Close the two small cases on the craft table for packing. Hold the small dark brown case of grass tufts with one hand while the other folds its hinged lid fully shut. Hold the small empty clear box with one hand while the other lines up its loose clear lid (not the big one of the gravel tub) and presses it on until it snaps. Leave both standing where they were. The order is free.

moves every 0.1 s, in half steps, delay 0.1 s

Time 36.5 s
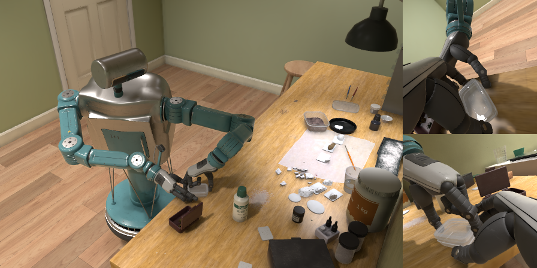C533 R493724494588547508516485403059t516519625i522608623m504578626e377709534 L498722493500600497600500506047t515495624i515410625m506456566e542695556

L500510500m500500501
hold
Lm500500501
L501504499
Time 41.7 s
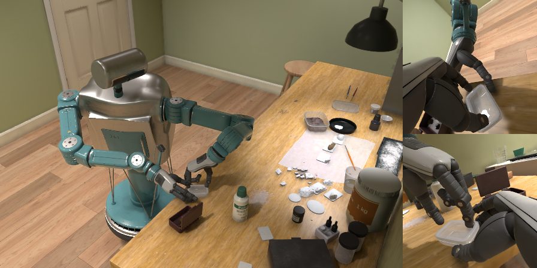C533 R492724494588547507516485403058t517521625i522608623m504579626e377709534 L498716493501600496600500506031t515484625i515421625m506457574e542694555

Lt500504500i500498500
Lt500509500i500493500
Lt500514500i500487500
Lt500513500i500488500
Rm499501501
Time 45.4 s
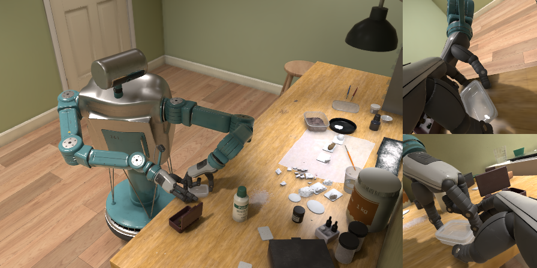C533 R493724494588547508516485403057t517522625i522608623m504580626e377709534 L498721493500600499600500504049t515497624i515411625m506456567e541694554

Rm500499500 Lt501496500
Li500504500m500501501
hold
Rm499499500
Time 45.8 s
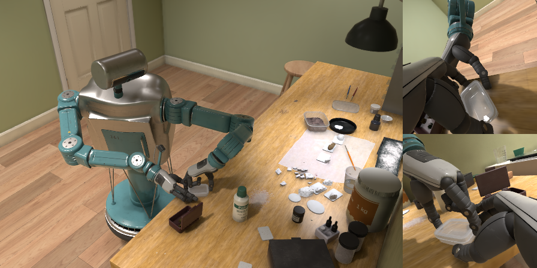C533 R493724494588547508516485403057t517522625i522608623m504580626e377709534 L498720493500600499600500504049t516497624i515411625m506456568e541694554

Rt498486500i500487503m500506500
Ri499477502m500507499
Rm500508499
Rt498493499i500490499m500504499
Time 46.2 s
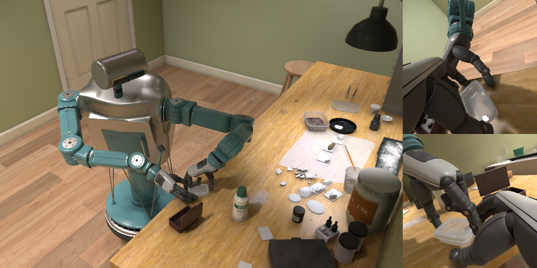C533 R492724493588547508516485402060t518512625i521588626m504586625e377709534 L498720493500600499600500504048t516497624i515411625m506457568e541694554

R499500501t497494499m500499500
R492490500t496494499
R480478499t496494500 L500498500
R466462496t498498500 L500482500
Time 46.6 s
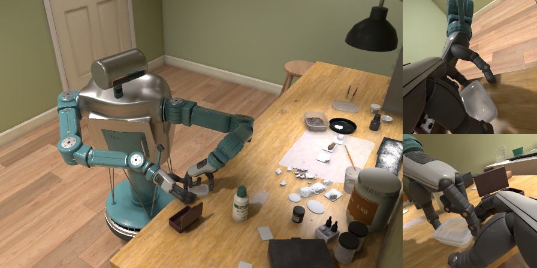C533 R491722493588547508516485402064t515506624i521586625m504585625e374708533 L498720493500600499600500504048t516497624i515411625m506457568e541694554

R455454493t500501500 L501466501500496500500
R444450487t501503500 L510466510500486500500
R437452483 L519476517501476499500
R438460479 L525488523501468499500
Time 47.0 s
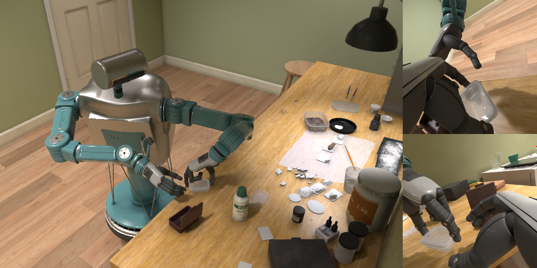C533 R479712491588547507516485402063t515508624i521585625m504585625e363701530 L500714495500600500599500513048t516497624i515411625m506457568e543693557

R447468479 L528498526499462499500t499496500
R459478483 L530502526499460499500
R473484489 L530502529500462500500
R486492494 L529502528500462500500
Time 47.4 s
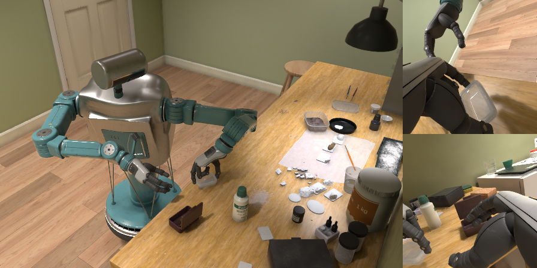C533 R470707487588547508516485402062t515508624i521585625m504585625e355696530 L506714500501600499591499540048t515497624i515411625m506457568e547693570

L530502526499462499500
L530502526499462499500
L529502528500462500500
L529500528500462500500
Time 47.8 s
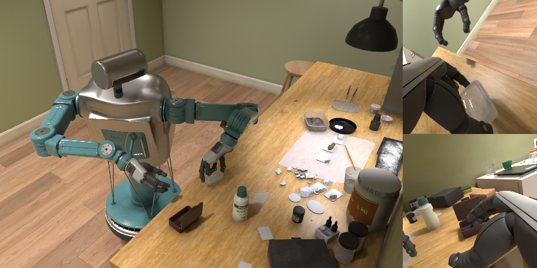C533 R469706487588547508516485402062t515508624i521585625m504585625e354695530 L513714506502600499576499565048t515497624i515411625m506457568e550693583

L530500526499462499500
L529502525499462499500
L529502528500462500500
L529502528501462499500e497504547
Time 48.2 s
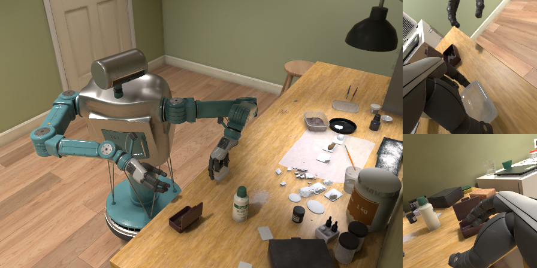C533 R470706487588547508516485402062t515508624i521585625m504585625e354695530 L519714512503600499555499583048t515497624i515411625m506457568e550692595

L529502528500462497500e496506545
L530502526499462499500
L530500526499462499500
L529500525500462500500
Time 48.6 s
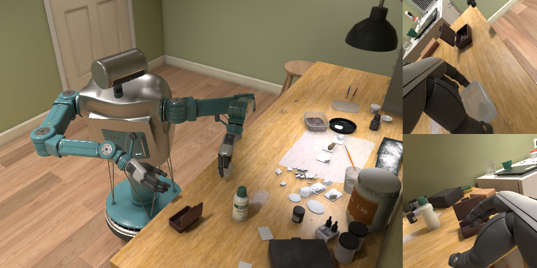C533 R470706487588547508516485402062t515508624i521585625m504585625e354695530 L526715518504600500530499596048t515497624i515411625m506457568e549693605

L528502526500462500500
L529502528500462497500
L529502528500460497500e491500534
L530502526499460499500
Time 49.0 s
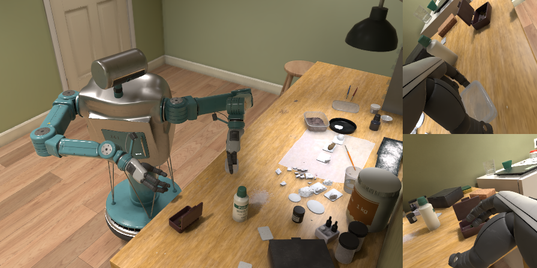C533 R469706487588547508516485402062t515508624i521585625m504585625e354695530 L532715523505600501501499600048t515497624i515411625m506457568e546692613

L530502526499462499500
L529500528500464500500
L528504526500464500500
L525514520501470499500
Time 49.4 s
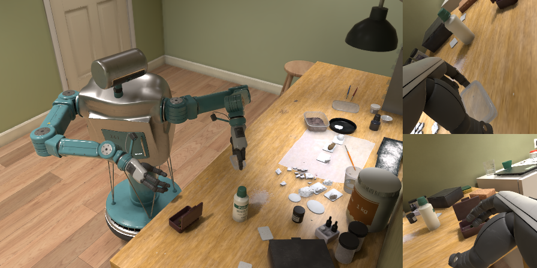C533 R469706487588547508516485402062t515508624i521585625m504585625e354695530 L538716529505600501473500596048t515497624i515411625m506457568e544691619

L517524515500478497500
L507528507500488500500
L503526503500496500500
L500516500t501495501
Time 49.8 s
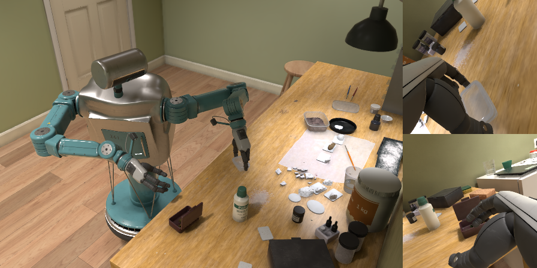C533 R469706487588547508516485402062t515508624i521585625m504585625e354695530 L540721531505600502463500593048t515497624i515411625m506457568e542690622

Le501508499
hold
hold
Lt500497500i500503500
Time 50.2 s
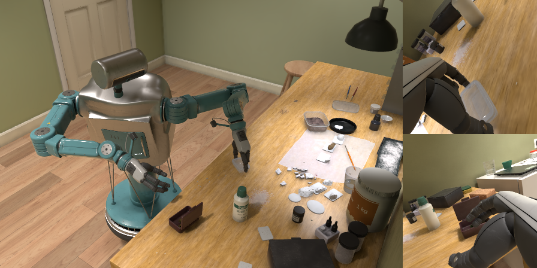C533 R470706487588547508516485402062t515508624i521585625m504585625e354695530 L540721531505600502464500593051t515499624i515409625m506457568e543691622

Lt500499500i500501500
Lt500501500i500499500
Lt500501500i500499500
Lt500502500i500498500
Lt500503500i500497500
Lt500506500i500493500m500500501
Lt500504500m500500504
Lm500500505
Lt500501500m500500504
Lm500500503
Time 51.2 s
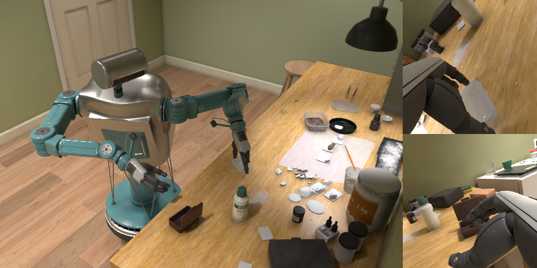C533 R470706487588547508516485402062t515508624i521585625m504585625e354695530 L540722531505600502464500593059t515504624i515402625m506457572e543691622

hold
L500498500
L500482500
L500464500
L499446499
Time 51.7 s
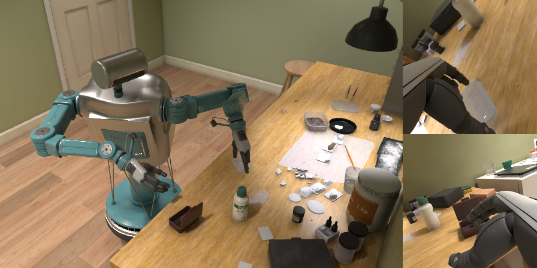C533 R470706487588547508516485402062t515508624i521585625m504585625e354695530 L540719531505600502464500593060t515504624i515402625m506457574e543691621

L499434499
L497442500
L499460501
L500480500e505502487
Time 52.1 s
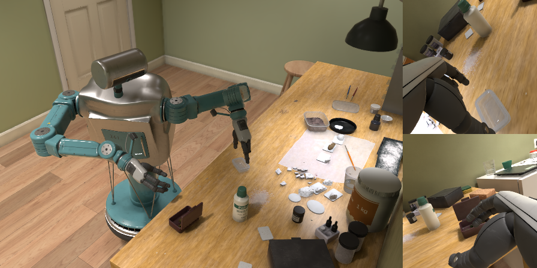C533 R469706487588547508516485402062t515508624i521585625m504585625e354695530 L540707531505600502464500593060t515504624i515402625m506457574e545688617

hold
hold
hold
hold
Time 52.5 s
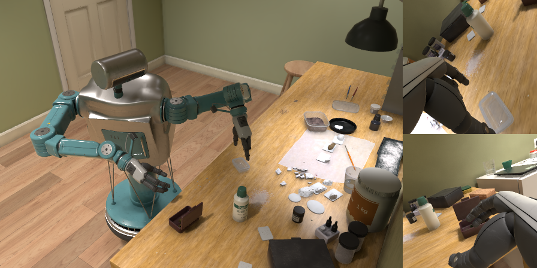C533 R470706487588547508516485402062t515508624i521585625m504585625e354695530 L540705531505600502464500593060t515504624i515402625m506457574e545689616

Lt500501500i501499500m500500504
Lt500503500i503496500m499498521
Lt500506499i505494499m498478541
Lt500506499i505494499m498445544
Lm499447528
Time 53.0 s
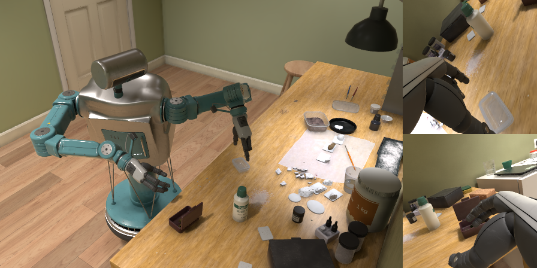C533 R469706487588547508516485402062t515508624i521585625m504585625e354695530 L540705531505600502464500593072t515509624i519397625m505446608e545689616

Lm500460509
Lt500501500m500482500
hold
hold
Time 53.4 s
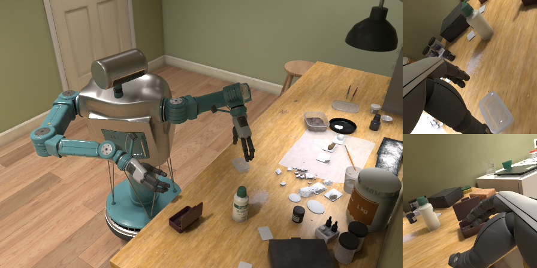C533 R469706487588547508516485402062t515508624i521585625m504585625e354695530 L540705531505600502464500593096t515512623i521394624m504396626e545689616

hold
Rt500498501i499503501m500495499
Rt500492501i497510501m500479490
Rt500485500i495515500m501465472
Rt500483499i495515498m502467458
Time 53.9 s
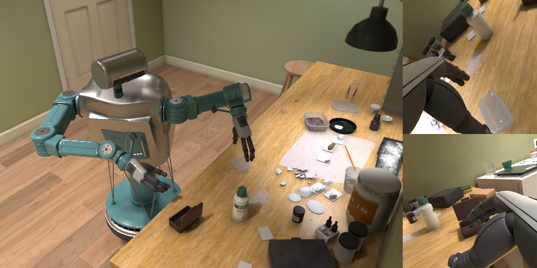C533 R469706487588547508516485402064t515503625i519593626m504570619e354695530 L540705531505600502464500593096t515512623i521394624m504394625e545689616

Ri497509497m502481466
hold
Rm500498493
Rt500499500m500500494
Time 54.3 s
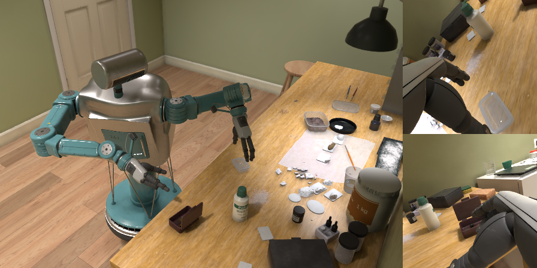C533 R469706487588547508516485402069t515489623i515602625m506544580e354695530 L540705531505600502464500593096t515512623i521394624m504394625e545689616

hold
hold
hold
hold
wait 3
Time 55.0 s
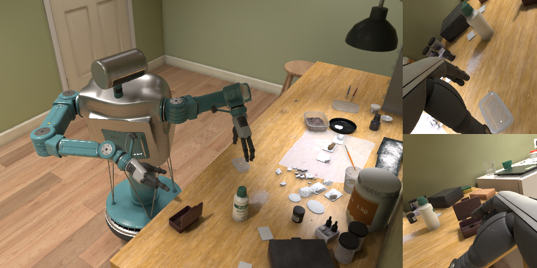C533 R469706487588547508516485402070t515488623i515601625m506544574e354695530 L540705531505600502464500593096t515512623i521394624m504394625e545689616

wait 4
R496502496503502500500t501506501i500499500 L496484493500502500500
R490504490504502499500t501512501i500494500 L490466487500506500500
R486506485504502496500t500514501i500490500 L482446478500510500500
R483506483504504496500t500506500 L477430470500514500500
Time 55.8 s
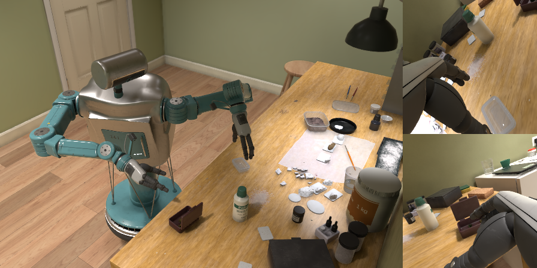C533 R468707485589546508515487402055t516499624i515593626m506544574e353696530 L538699528505600502467500594096t515512623i521394624m504394625e547687610

R479506475507506496500t500505500i500498499 L467420457500520500500
R478508474507506496500t500504500i499500500 L462422448501524501500e513494374
R482508478506504497500t500509500i500495500m500500498 L466448455500522503500e505508383
R486506485506502497500t500501500i500499500m500499500 L473476465500516503500
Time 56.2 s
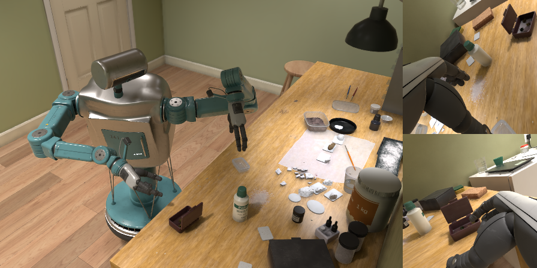C533 R464708480590543506511492401046t515506624i515590626m506544574e351697530 L531684519504600502482499598096t515512623i521394624m504394625e549687586

R489502488504502499500 L477486470500514500500
R489504488504504499500m500500501 L478490468500514500500
R489504486503504497500e499502499 L477490467500514500500e487506443
R486504485504504496500 L466492455500520500500e486498444
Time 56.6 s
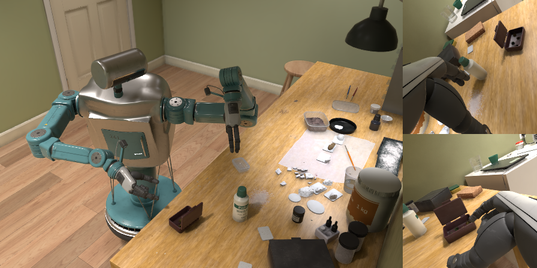C533 R462709478591541506509494401047t516505624i515590625m506543574e350697530 L526681512504600501493499600096t515512623i521394624m504394625e548690571

R481506480507504496500 L449494435500530500500e481496433
R482508478507504496500 L438504421501536501500
R484506480506504497500 L439508418500538503500e472496436
R488502487 L438508421500538503500e470494443
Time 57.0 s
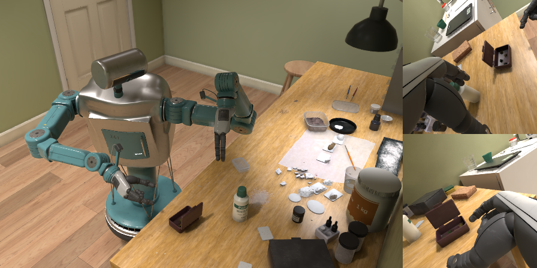C533 R458710473592538505506499400047t516505624i515590625m506544574e348698530 L514681497503600501517498599096t515512623i521394624m504394625e542689556

R492502491501502499500 L438508421499538501500e465496440
R494504494 L439516418499538501500e459504437
L439522418500538503500
L441534423500536503500
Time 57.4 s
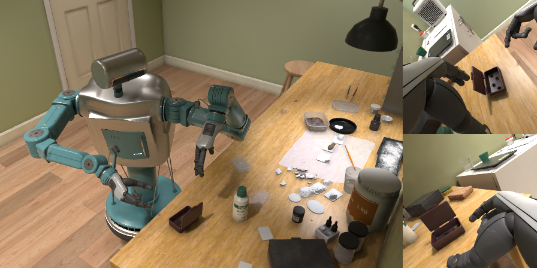C533 R456711472593538504505500400047t516505624i515590625m506544574e348698530 L501684480502600501544499590096t515512623i521394624m504394625e533689542

L444550426499534501500
L452570435499528501500
L460584447499524501500
L470586460499518501500
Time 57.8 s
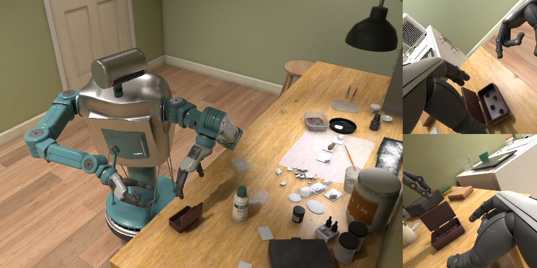C533 R457711472593538504505500400047t516505624i515590625m506544574e348698530 L490698466501600500563499578096t515512623i521394624m504394625e526694534

L477578470499514501500
L484560477499510501500
L489542486500508500500
L493522493500504500500
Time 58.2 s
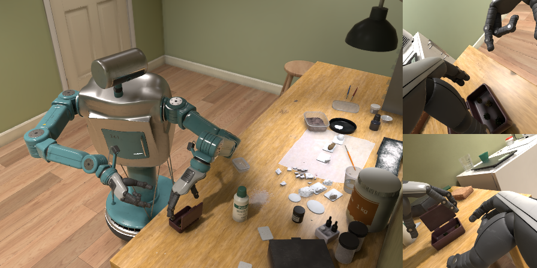C533 R457711472593538504505500400047t516505624i515590625m506544574e348698530 L486712461500600500569500572096t515512623i521394624m504394625e524700533

L497508497
hold
hold
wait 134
Le510482505
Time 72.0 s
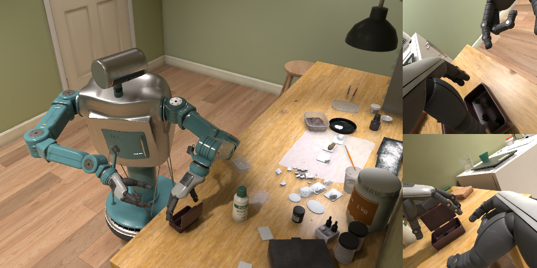C533 R457711472593538504505500400047t516505624i515590625m506544574e348698530 L486713460500600500569500572096t515512623i521394624m504394625e524701533

Le517472512
Le517470515
Le512468510
Le512472513
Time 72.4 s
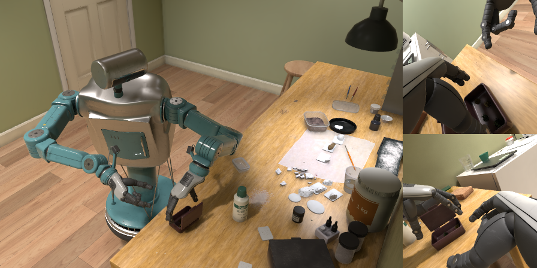C533 R457710472593538504505500400047t516505624i515590625m506544574e348698530 L486713460500600500569500572096t515512623i521394624m504394625e527695536

Le510474510
hold
hold
hold
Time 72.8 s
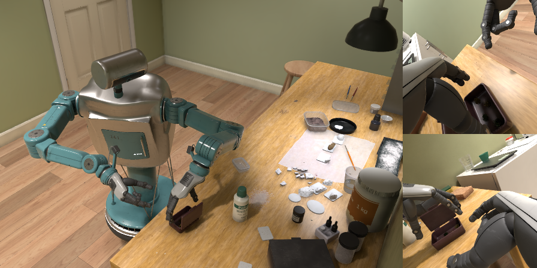C533 R457711472593538504505500400047t516505624i515590625m506544574e348698530 L486713460500600500569500572096t515512623i521394624m504394625e528691537

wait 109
L500512500
L499524501
L500532503
L501532501e508506509
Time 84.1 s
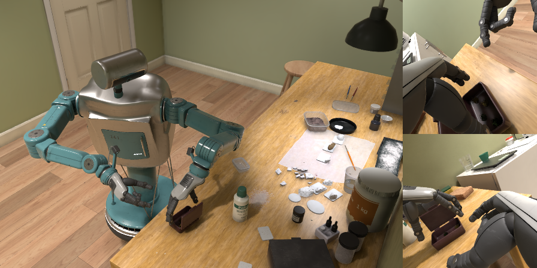C533 R457711472593538504505500400047t516505624i515590625m506544574e348698530 L486716460500600500569500572096t515512623i521394624m504394625e529693538

L500528500
L500522500
L500514500
hold
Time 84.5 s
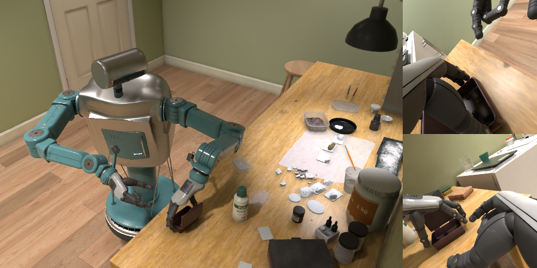C533 R457711472593538504505500400047t516505624i515590625m506544574e348698530 L486721460500600500569500572096t515512623i521394624m504394625e530694539

hold
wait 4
Lt500491501i500509501m500505500
hold
Lt500492501m500505500
